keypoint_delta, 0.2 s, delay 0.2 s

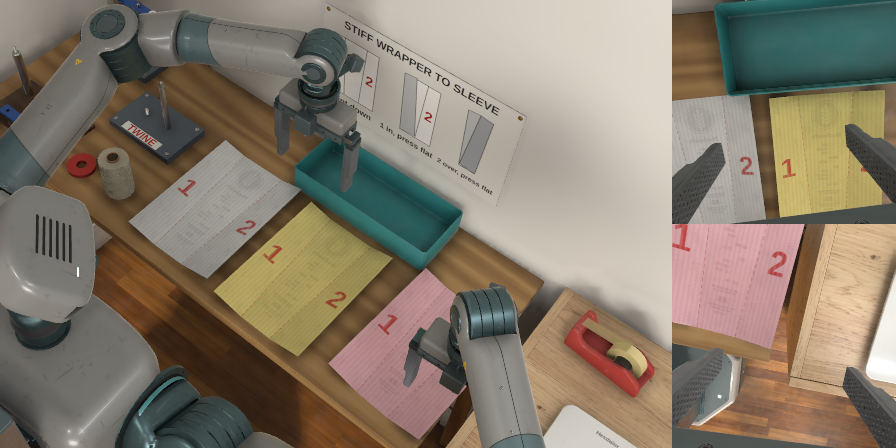R 237 1184 534, 0 100 0, 82 0 -57, 128. L 25 1168 979, -1 100 0, 82 0 -57, 128. Base. Camera 1340, 4 81 59, 100 -5 0

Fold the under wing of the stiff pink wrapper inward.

R498499501501501499501500499 L499499501501500500501501499 B514432500
